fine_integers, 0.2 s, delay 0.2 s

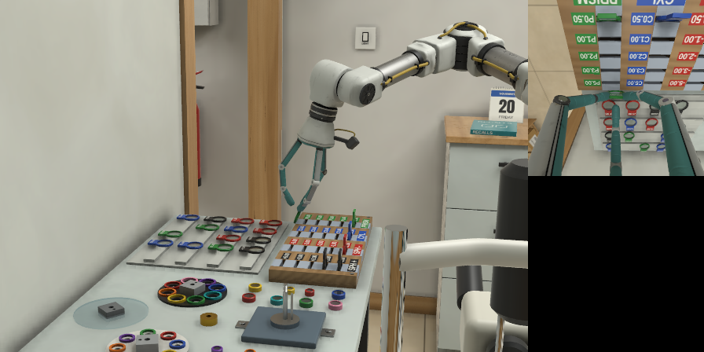R 616 -257 72, 25 1 -97, 43 89 12, 21, tips 0 -19 199, 16 10 199, -12 7 198. Base. Camera 243 1353 542, 26 -93 -24, -96 -27 0
61609,-25651,7239,6629,28245,1015,2149,0,-1897,19917,1580,1003,19934,-1205,662,19805,0,0,0

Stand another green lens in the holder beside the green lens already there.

53956,-26977,8135,6775,28797,842,642,0,-1520,19827,1217,465,19762,-1187,643,19797,15,16,2
